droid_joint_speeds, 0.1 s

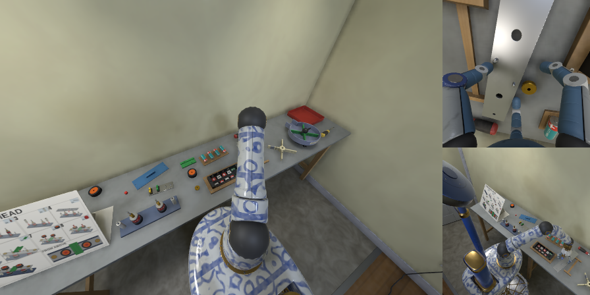R joints 33 56 -2 85 -7 35 -95, 495 -337 21, 0 -13 -99, 40 91 -12, 88, tips 0 -52 146, 46 26 147, -45 26 146. Torso joints 580. Base. Camera 10 113 803, 59 -32 -74, -48 -88 0

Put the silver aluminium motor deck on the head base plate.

[0.05, 0.00, 0.04, -0.01, -0.03, 0.00, -0.11, 0.38, 0.000, 0.000, 0.000, 0.000, 0.000, 0.000, 0.000, 0.000, 0.000, 0.000, 0.000, 0.000, 0.00]
